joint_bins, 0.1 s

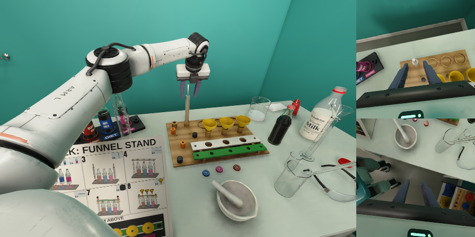R joints 126 58 -113 127 107 -74 11, 377 -190 197, 12 17 -98, 81 -59 0, 42. L joints 103 29 -103 44 -98 80 -122, 700 396 212, 31 29 -91, 68 -73 0, 52. Torso joints 392. Base. Head 36 35. Camera 141 52 528, 66 48 -57, 59 -81 0

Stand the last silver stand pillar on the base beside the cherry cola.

128 128 128 128 128 128 128 84 126 127 128 126 128 126 127 103 128 128 128 128 128 128
